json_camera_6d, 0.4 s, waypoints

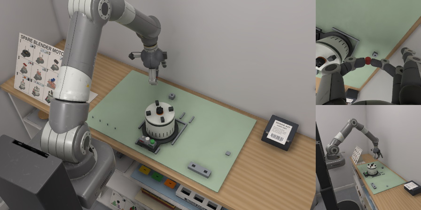R -10 -122 1514, 11 68 73, 11 -73 67, 11, tips 0 -19 157, 30 99 175, 0 15 159, -30 100 174. Base. Camera 1197, -2 -68 -73
{"arm": {"position": [-0.010, -0.122, 1.514], "rotation": [-0.987, -0.011, 0.158, 0.115, -0.734, 0.670], "gripper": 0.011, "thumb": [0.000, -0.019, 0.157], "index": [0.030, 0.099, 0.175], "middle": [0.000, 0.015, 0.159], "ring": [-0.030, 0.100, 0.174]}, "base": [0.000, 0.000, 0.000]}

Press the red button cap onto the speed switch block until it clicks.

{"arm": {"position": [-0.024, -0.089, 1.457], "rotation": [-0.734, -0.420, 0.533, 0.673, -0.552, 0.492], "gripper": 0.000, "thumb": [0.000, -0.011, 0.153], "index": [0.030, 0.098, 0.175], "middle": [0.000, 0.002, 0.152], "ring": [-0.030, 0.095, 0.176]}, "base": [0.000, 0.000, 0.000]}
